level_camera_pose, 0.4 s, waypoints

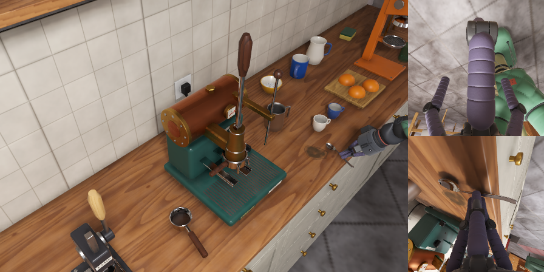R 532 975 876, -52 82 24, 74 58 -35, 2. L 122 940 152, 0 100 0, 2 0 100, 102. Camera 995, 0 71 71, 100 0 0
R633744469448582524574558465002 L530735288500600500502500600102

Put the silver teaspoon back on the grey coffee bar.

R632745470448582525573558464000
